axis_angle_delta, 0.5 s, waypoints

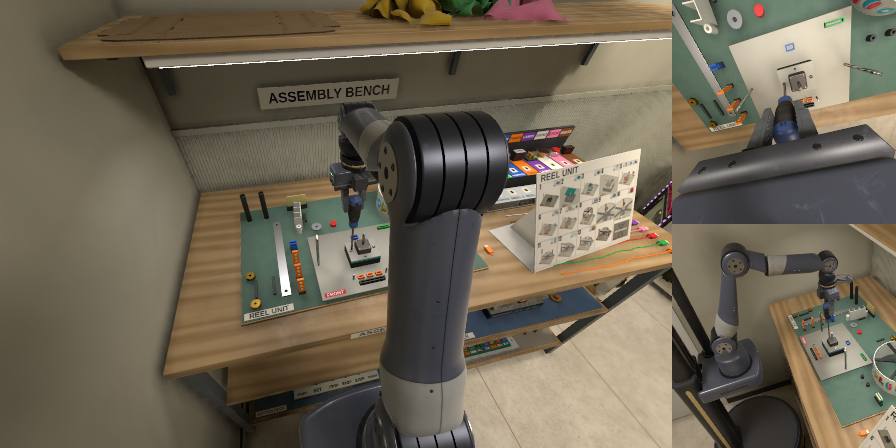R 534 -43 230, -1 0 -100, 4 -100 0, 31. Base. Camera 21 133 688, 69 -18 -70, -25 -97 0

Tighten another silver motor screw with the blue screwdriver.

position: -0.5 0.8 0.1; rotation: 0.01 0.00 1.00 64.8; gripper: 2.2
base: 0.0 0.0 0.0
